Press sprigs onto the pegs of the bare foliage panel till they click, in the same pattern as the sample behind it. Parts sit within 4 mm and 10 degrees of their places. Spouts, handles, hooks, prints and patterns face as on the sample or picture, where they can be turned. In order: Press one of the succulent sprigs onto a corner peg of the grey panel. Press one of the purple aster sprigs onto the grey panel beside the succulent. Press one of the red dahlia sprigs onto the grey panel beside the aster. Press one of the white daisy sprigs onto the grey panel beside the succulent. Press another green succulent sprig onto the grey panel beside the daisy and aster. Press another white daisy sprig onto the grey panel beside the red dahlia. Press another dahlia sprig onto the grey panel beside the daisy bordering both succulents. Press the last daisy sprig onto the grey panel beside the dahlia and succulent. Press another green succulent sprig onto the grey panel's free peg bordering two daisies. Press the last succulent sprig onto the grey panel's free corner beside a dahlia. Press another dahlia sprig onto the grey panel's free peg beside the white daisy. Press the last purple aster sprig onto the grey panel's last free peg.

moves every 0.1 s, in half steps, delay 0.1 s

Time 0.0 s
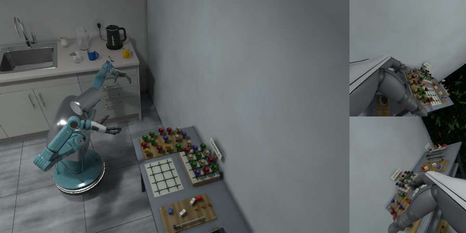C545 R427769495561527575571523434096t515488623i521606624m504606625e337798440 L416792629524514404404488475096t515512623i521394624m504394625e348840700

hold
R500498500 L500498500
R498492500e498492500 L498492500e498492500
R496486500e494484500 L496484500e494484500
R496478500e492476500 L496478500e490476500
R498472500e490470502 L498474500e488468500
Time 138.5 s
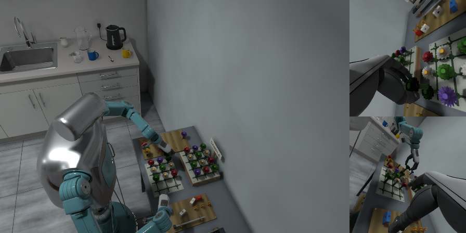C545 R508812389502597525509474596096t515488623i521606624m504606625e449780314 L513823477515595529412500547036t515480624i521428626m504429625e441781533

L550498402498512500500e565510424
L550500402500512500500e563504422
L548510404500512498500e555506418
L545524408500510500500e543508420
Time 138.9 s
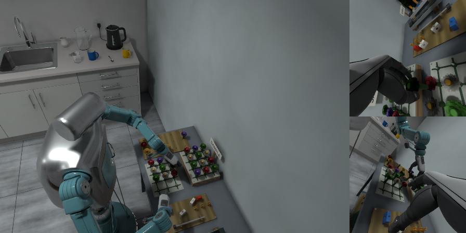C545 R508812389502597525509474596096t515488623i521606624m504606625e449780314 L524824456517595527416500554036t515480624i521428626m504429625e454783516

L535544429500508500500e524510433
L522562455
L511560478498502498500
L504544492
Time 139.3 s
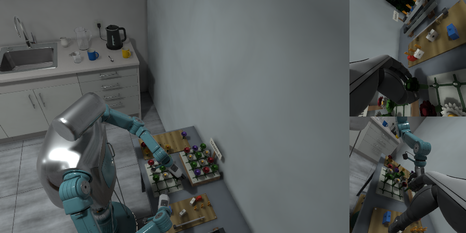C545 R508812389502597526509474596096t515488623i521606624m504606625e449780314 L529835444518595527418500558036t515480625i521428626m504429625e457786504

L500524498
hold
hold
L500500502
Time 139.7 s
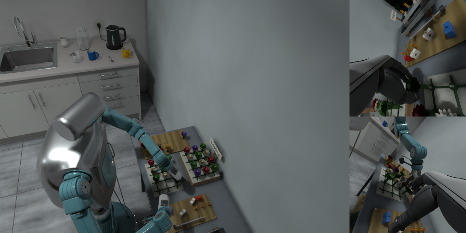C545 R508812389502597526509474596096t515488623i521606624m504606625e449780314 L529838444519595526418500558038t515481625i521428626m504428626e456787503

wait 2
L500502500502500498500
L498506498504500492500
L496510496504500492500
L496510498
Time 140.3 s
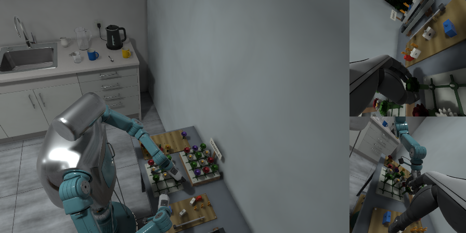C545 R508812389502597526509474596096t515488623i521606624m504606625e449780314 L529839444522594528418502558038t515481625i521428626m504428626e455788503

L500510500502500498500
L500512500
L500512500
L500512500
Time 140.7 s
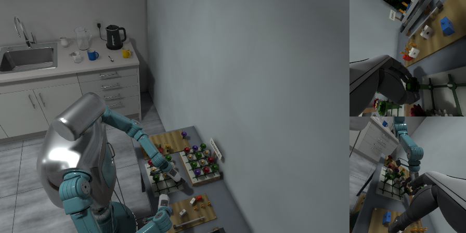C545 R508812389502597526509474596096t515488623i521606624m504606625e449780314 L529841444523593529418502558038t515482625i521428626m504428626e455789502

L500510500
L500508500
hold
hold
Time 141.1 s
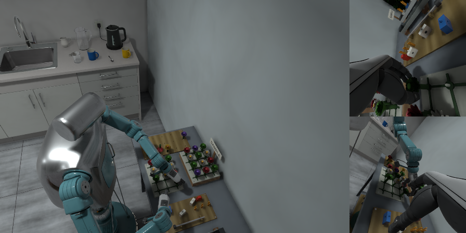C545 R508812389502597526509474596096t515488623i521606624m504606625e449780314 L529843444523593529418502558038t515482625i521428626m504428626e454789502

hold
L500502500t500489498i500507499m500504499
Lt501478495i500514497m500507498
L500504500t503467490i499521494m500511496
L500508500t503467489i499522493m500511496
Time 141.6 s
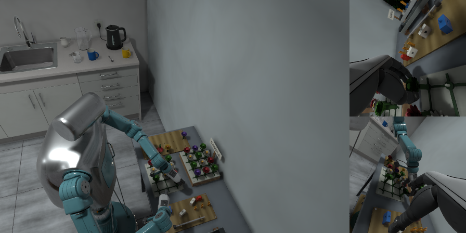C545 R508812389502597526509474596096t515488623i521606624m504606625e449780314 L529843444523593529418503558035t514479624i522429626m504429625e454789501

L500514500t504467489i499523493m501512496
L498518500
L498522502m501511497
Lt505466489
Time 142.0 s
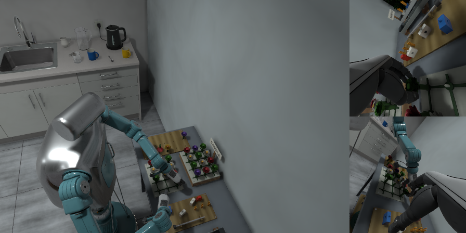C545 R508811389503597526509474596096t515488623i521606624m504606625e449780314 L529843444524593529418504558034t514480624i522430625m504430625e454790501

L498520502
L500506502
L500494502
L500492502
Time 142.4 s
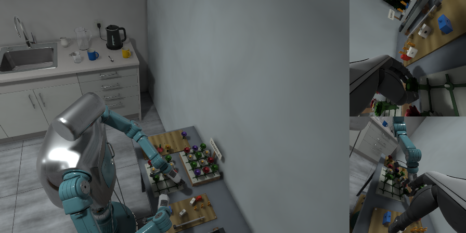C545 R508812389502597526509474596096t515488623i521606624m504606625e449780314 L529843444523593529418503558034t514479624i522430625m504430625e454790501

hold
Lt503467489
L500494500
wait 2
L500498500t501483496i498512497m500506498
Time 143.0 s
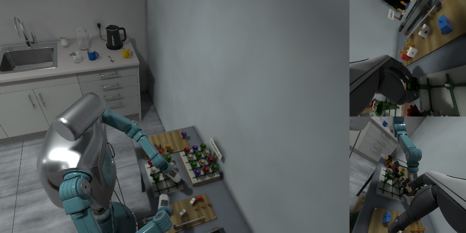C545 R508812389502597526509474596096t515488623i521606624m504606625e449780314 L529843444523593529418503558034t515479624i522429626m504430625e454790502

L500500500t500501500i499500500m500500499
Li500499500m500499500
L500498500t500501500i501498500m500498500
L500498500t500501500i501498500m500497501
L498494502t500502500i500498500m500496500
L496478510498498500500t500507500i499493500m500492500
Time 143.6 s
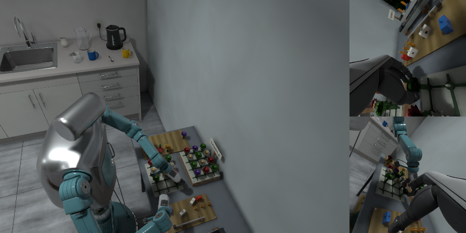C545 R508812389502597526509474596096t515488623i521606624m504606625e449780314 L529842444523593529418502558039t515481624i523427626m504428625e454789502

L491462524494496502500t500508500i499492500m500491500e497488538
L482462545482492503500t500505500i499493500e482492561
L474474565472486503500e461500579
L471486569468482505500
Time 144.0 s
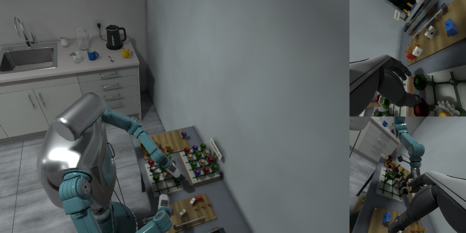C545 R508812389502597526509474596096t515488623i521606624m504606625e449780314 L526835450521596521416507553054t515488624i522419626m504419625e450788514

L474494565466480505500
L476500561466480505500
L478502559466482505500
L478500557466482505500i499500500
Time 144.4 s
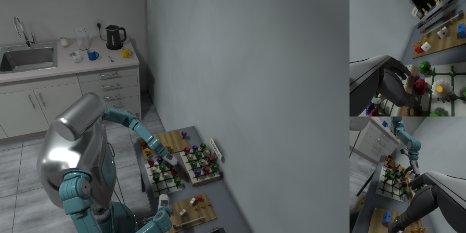C545 R508812389502597526509474596096t515488623i521606624m504606625e449780314 L520834464516599499409515538054t515488624i522418626m504419625e438788527

L478502555468482505500
L480502553468482505500
L480502553466482503500
L480502553466480503500
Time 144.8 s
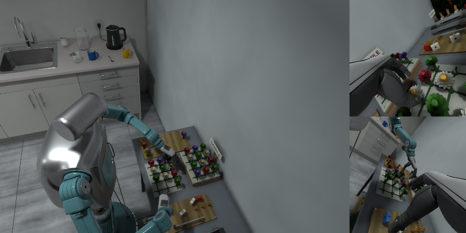C545 R508812389502597526509474596096t515488623i521606624m504606625e449780314 L516834475515596476404520521055t515488624i521418626m504419625e427786537

L478502551466480505500t500497500i500502500m500503500
L478502551466482505500t500491500i500508500m500509500
L478504551468482505500t500488500i500512500m500511500
L478504553468482505500t500496500i500502500m500501500
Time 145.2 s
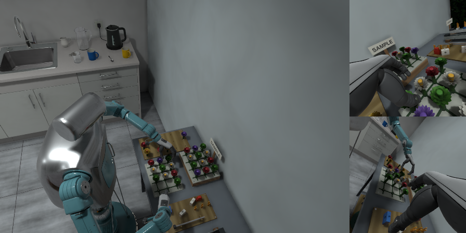C545 R508812389502597526509474596096t515488623i521606624m504606625e449780314 L511834485517588455402519502045t515484624i521422626m504424626e417782544

L478504553466482505500t501486498i500509498m500504499
L478504553466482505500t500498500i500503500m500503500
L476504553466482505500t500496499i500507499m500503499
L476504555468482505500t501486496i500512497m500507498
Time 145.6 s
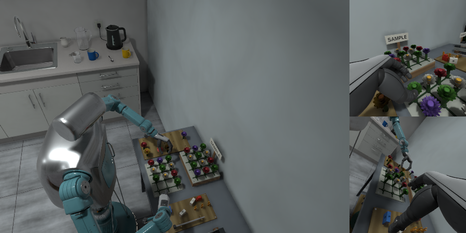C545 R508812389502597526509474596096t515488623i521606624m504606625e449780314 L507834496521574436402514484029t515474624i521431625m504429625e412773551

L476504563468480503500t500501500i501500500m500501500e517432531
L473504569468480503500i500496501e503452520
L468506563468484505500i500493502
L472504553474488505500
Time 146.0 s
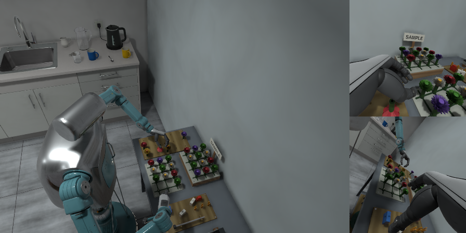C545 R508812389502597526509474596096t515488623i521606624m504606625e449780314 L501834509529558424406506468026t515473624i521432625m504431625e414761556

L481502537482492503500
L489502520490496502500
hold
hold
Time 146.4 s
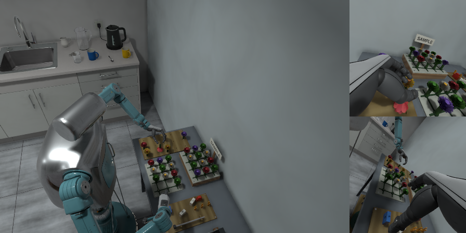C545 R508812389502597526509474596096t515488623i521606624m504606625e449780314 L498835516532549419407500462029t515475624i521431626m504431625e413760556

hold
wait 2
L500504500
L500510500
L500512500502498500500
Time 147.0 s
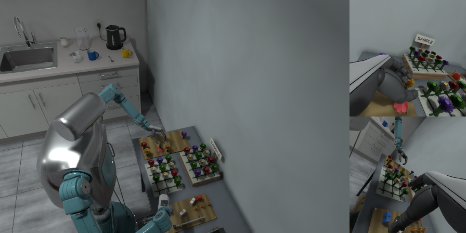C545 R508812389502597526509474596096t515488623i521606624m504606625e449780314 L498835516532550419407500463029t515475624i521431626m504431625e413761556

L500512500
L500512500
L500512500
L500512500
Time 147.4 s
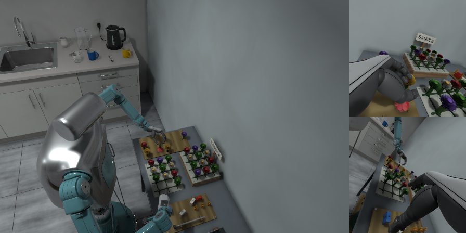C545 R508812389502597526509474596096t515488623i521606624m504606625e449780314 L498838516533550420408500462029t515475624i521431626m504431625e414763555

L500512500
L500512500
L500512500
L500510500
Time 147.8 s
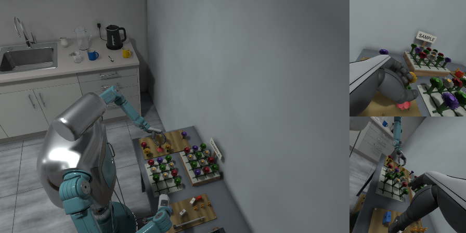C545 R508812389502597526509474596096t515488623i521606624m504606625e449780314 L498840516533550420408500462029t515475624i521431626m504431625e415764554

L500510498
L500512500
L500512500
L500512500
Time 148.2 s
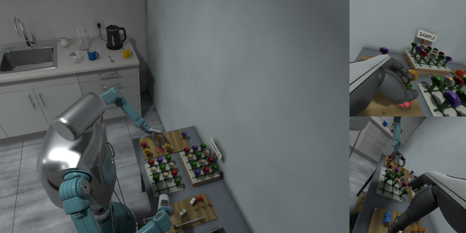C545 R508812389502597526509474596096t515488623i521606624m504606625e449780314 L498843516533550420408500462029t515475624i521431626m504431625e416766554

L500512500
L500510500
hold
hold
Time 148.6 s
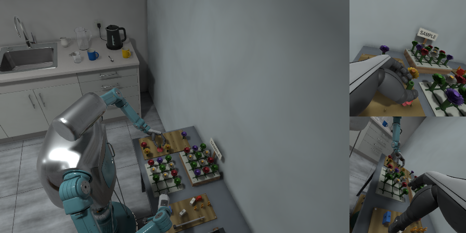C545 R508812389502597526509474596096t515488623i521606624m504606625e449780314 L498845516533550420408500462029t515475624i521431626m504431625e416767553

hold
Lt500496500i500505500m500504500
hold
Li500506500m500505500
Lt500497500i500506500m500505500
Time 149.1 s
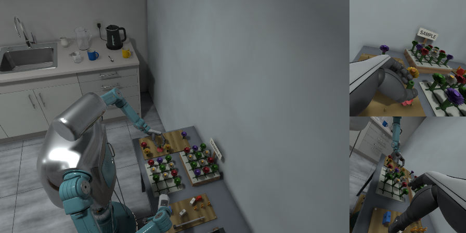C545 R508812389502597526509474596096t515488623i521606624m504606625e449780314 L498845516533550420408500462022t515472624i521436626m504435625e416767553

Lt500497500i500506500m500505500
Li500506499m500505500
Lt500497500i500506499m500505500
Lt500497500i500505500m500505500
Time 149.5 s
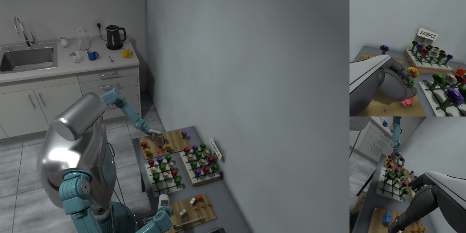C545 R508812389502597526509474596096t515488623i521606624m504606625e449780314 L498845516533550420408500462012t515469624i521443625m504441625e416767553

Lt500497500m500505500
Lt500501500i500504500m500505500
Lt500499500i500501500m500501500
Lt500494499i500503499m500501499
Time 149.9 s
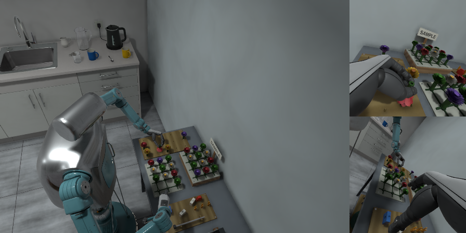C545 R508812389502597526509474596096t515488623i521606624m504606625e449780314 L498845516533550420408500462009t515470624i521446626m504444626e416767553

Lt501489497i500504498m500501498
Lt501488496i499506497m500502498
Lt500492498i499505498m500503499
Lt500494499m501504499
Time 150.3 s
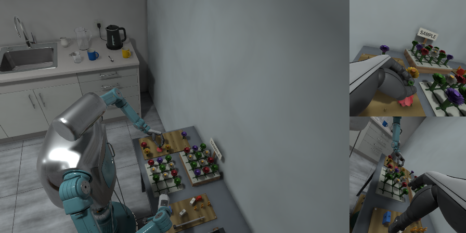C545 R508812389502597526509474596096t515488623i521606624m504606625e449780314 L498845516533550420408500462006t516466624i521446625m504443625e416767553

hold
hold
hold
L500486500
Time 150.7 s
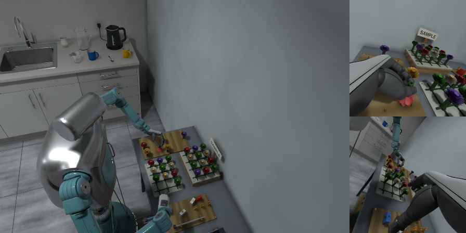C545 R508812389502597526509474596096t515488623i521606624m504606625e449780314 L498845516533550420408500462006t515467624i521447625m505444625e416767553

L500472500
L502460502
L504454504504502500500
L508456508516502505500
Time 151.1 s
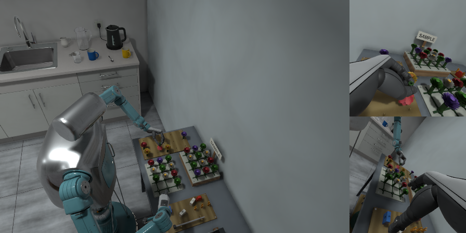C545 R508812389502597526509474596096t515488623i521606624m504606625e449780314 L498837516533551421407500462006t515466624i521447625m505444625e414762556

L512462512528502509500t500492498i500504499
L513472515532502509500i500505499
L513480517532502509500t500493498i500504499
L512490510526502509500
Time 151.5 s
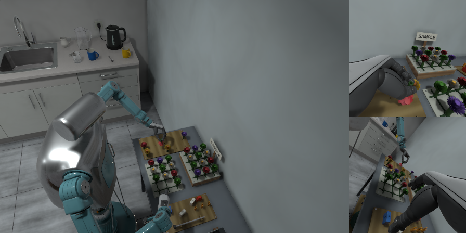C545 R508812389502597526509474596096t515488623i521606624m504606625e449780314 L501832520528569434407502463005t515466624i521447626m505444625e410756558

L508494506520502507500e472532491
L506498508516500505500
L506498512516500505500
L510496510518500505500
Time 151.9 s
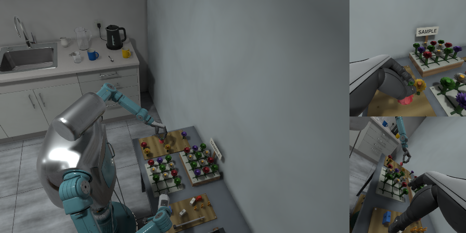C545 R508812389502597526509474596096t515488623i521606624m504606625e449780314 L502831522524579443406503465005t515466624i521447625m505444625e406761556

L512496512524502507500
L513496515532502509500
L517496515536502511500
L517496515536500511500
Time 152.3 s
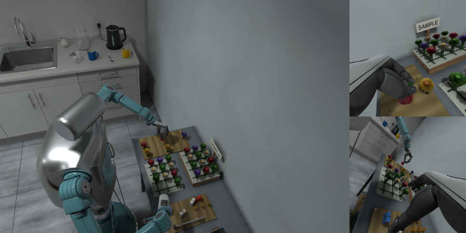C545 R508812389502597526509474596096t515488623i521606624m504606625e449780314 L504831526517591462406504467005t515466624i521447625m505444625e407764555

L515496515536502511500
L513498515538502511500
L514500513538502511500
L514500511536502511500
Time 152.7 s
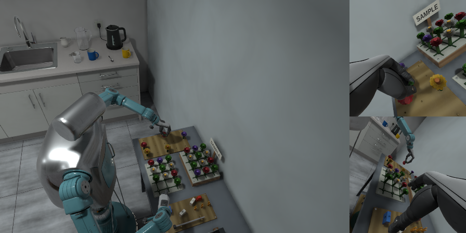C545 R508812389502597526509474596096t515488623i521606624m504606625e449780314 L507831530509599488405505469005t515466624i521447625m505444625e413769553

L514500513536502511500
L514504513536502511500
L514506513536502511500t502494498
L514508513536502513500
